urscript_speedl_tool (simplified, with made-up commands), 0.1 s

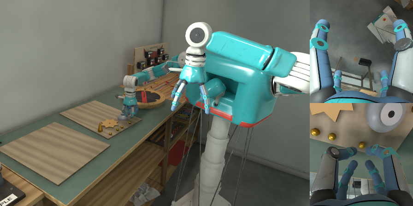R -115 582 1124, 0 100 1, 89 0 46, 26, tips 0 -20 123, 20 0 123, 0 20 123, -19 0 123. L 131 262 617, 0 100 0, -65 0 76, 126, tips 0 73 123, 73 0 123, 0 -73 123, -73 0 123. Base. Camera 1504, 3 40 92, 100 -7 0

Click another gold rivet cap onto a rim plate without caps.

right: speedl(in_tool([0.003, -0.001, 0.073, 0.00, 0.00, 0.00]), a=5)
right: rq_move(202)
right: set_thumb([0.000, 0.000, 0.000])
right: set_index([0.000, 0.000, 0.000])
right: set_middle([0.000, 0.000, 0.000])
right: set_ring([0.000, 0.000, 0.000])
left: speedl(in_tool([0.000, 0.000, 0.000, 0.00, 0.00, 0.00]), a=5)
left: rq_move(0)
left: set_thumb([0.000, 0.000, 0.000])
left: set_index([0.000, 0.000, 0.000])
left: set_middle([0.000, 0.000, 0.000])
left: set_ring([0.000, 0.000, 0.000])
set_base([0.000, 0.000, 0.00])
